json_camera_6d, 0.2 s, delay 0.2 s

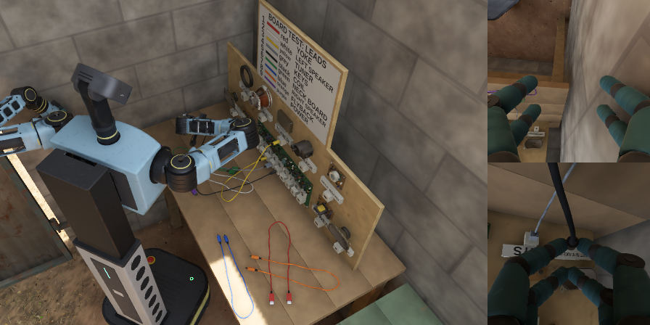R -135 -160 1738, 44 -8 89, -83 -42 37, 7, tips 19 -8 131, 19 15 131, -19 5 130, -19 -7 130. L -722 -162 1642, 38 37 85, -58 -62 53, 65, tips 19 40 131, 19 -41 131, -19 -41 131, -19 42 131. Base. Camera 1318, 0 -66 -75
{"right": {"position": [-0.135, -0.160, 1.738], "rotation": [-0.346, 0.905, 0.250, -0.828, -0.419, 0.372], "gripper": 0.007, "thumb": [0.019, -0.008, 0.131], "index": [0.019, 0.015, 0.131], "middle": [-0.019, 0.005, 0.130], "ring": [-0.019, -0.007, 0.130]}, "left": {"position": [-0.722, -0.162, 1.642], "rotation": [-0.719, 0.694, 0.018, -0.581, -0.616, 0.532], "gripper": 0.065, "thumb": [0.019, 0.040, 0.131], "index": [0.019, -0.041, 0.131], "middle": [-0.019, -0.041, 0.131], "ring": [-0.019, 0.042, 0.131]}, "base": [0.000, 0.000, 0.000]}

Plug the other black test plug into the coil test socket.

{"right": {"position": [-0.106, -0.238, 1.664], "rotation": [-0.458, 0.802, 0.383, -0.606, -0.597, 0.526], "gripper": 0.000, "thumb": [0.019, 0.004, 0.125], "index": [0.019, -0.006, 0.122], "middle": [-0.019, -0.012, 0.121], "ring": [-0.019, 0.010, 0.121]}, "left": {"position": [-0.722, -0.162, 1.643], "rotation": [-0.719, 0.694, 0.017, -0.581, -0.615, 0.534], "gripper": 0.065, "thumb": [0.019, 0.041, 0.131], "index": [0.019, -0.041, 0.131], "middle": [-0.019, -0.041, 0.131], "ring": [-0.019, 0.042, 0.131]}, "base": [0.000, 0.000, 0.000]}
